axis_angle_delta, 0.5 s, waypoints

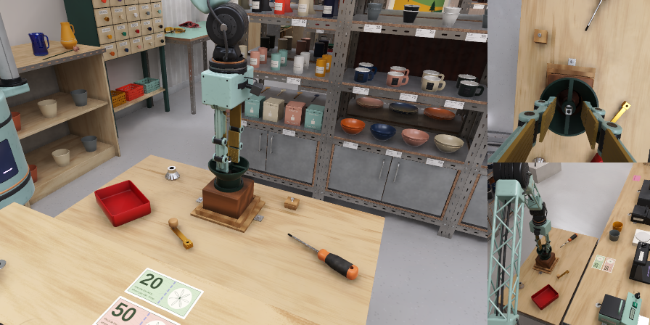R 772 259 971, 0 0 -100, -1 -100 0, 50. Base. Camera 1169 -457 1417, -38 78 -49, 89 45 2

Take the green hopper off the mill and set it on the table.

position: 0.0 0.0 -0.2; rotation: 0.01 0.25 -0.97 0.2; gripper: 0.0
base: 0.0 0.0 0.0
